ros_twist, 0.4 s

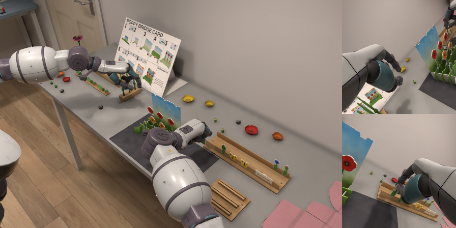R 815 89 96, 48 6 -88, 87 9 48, 0, tips 28 74 141, 31 88 156, 9 55 93. L 720 492 151, 36 -14 -93, -86 34 -38, 0, tips 24 -60 149, 30 -96 155, 8 -54 93. Base. Camera 322 -577 922, 37 67 -64, 85 -52 -4

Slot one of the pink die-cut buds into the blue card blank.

right_twist: {linear: {x: -0.202, y: 0.111, z: 0.002}, angular: {x: 0.00, y: -0.07, z: 0.04}}
right_gripper: {position: 0.001}
right_thumb: {thumb_x: 0.002, thumb_y: 0.006, thumb_z: -0.003}
right_index: {index_x: 0.000, index_y: 0.000, index_z: 0.000}
right_middle: {middle_x: 0.000, middle_y: 0.000, middle_z: 0.000}
left_twist: {linear: {x: 0.000, y: 0.000, z: 0.000}, angular: {x: 0.00, y: 0.00, z: 0.00}}
left_gripper: {position: 0.000}
left_thumb: {thumb_x: 0.000, thumb_y: 0.000, thumb_z: 0.000}
left_index: {index_x: 0.000, index_y: 0.000, index_z: 0.000}
left_middle: {middle_x: 0.000, middle_y: 0.000, middle_z: 0.000}
cmd_vel: {linear: {x: 0.000, y: 0.000}, angular: {z: 0.000}}
